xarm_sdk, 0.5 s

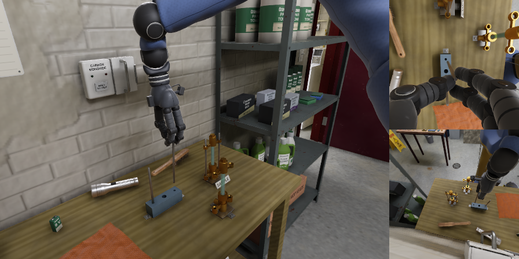R 660 -457 1094, -11 -2 -99, -93 36 10, 0, tips 0 -9 176, 15 10 179, -15 3 175. Base. Camera 250 100 1415, 46 -80 -39, -87 -49 -3
arm.set_servo_cartesian([659.6, -457.5, 1093.8, 174.2, -3.3, -110.6])
arm.set_gripper_position(0)
arm.move_thumb(0.0, -9.3, 175.6)
arm.move_index(15.2, 9.6, 178.5)
arm.move_middle(-15.2, 3.0, 175.2)
base.move(0.0, 0.0, 0.0)

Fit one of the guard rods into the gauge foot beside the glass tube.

arm.set_servo_cartesian([602.5, -456.2, 1162.6, 173.5, -4.2, -129.8])
arm.move_thumb(0.0, 1.8, 170.4)
arm.move_index(15.2, -3.6, 172.9)
arm.move_middle(-15.2, -1.4, 173.1)
